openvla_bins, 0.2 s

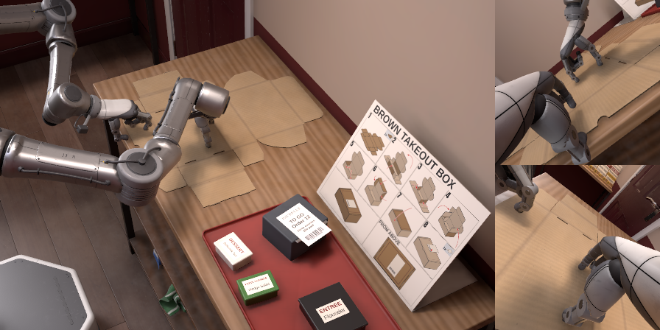R -129 -91 1969, 3 71 71, -29 -67 68, 50, tips 11 6 134, 15 98 135, 7 47 79, -11 44 69. L -319 -89 1962, 30 60 74, -89 45 -1, 29, tips 15 -19 122, 16 -83 124, 7 -47 80, -11 -43 71. Base. Camera 1333, -1 -71 -70

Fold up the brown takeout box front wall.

128 128 128 128 128 128 145 128 128 128 128 128 128 128 128 128 128 128 128 128 128 128 128 128 128 73 128 128 128 128 128 128 128 128 128 128 128 128 128 128 128
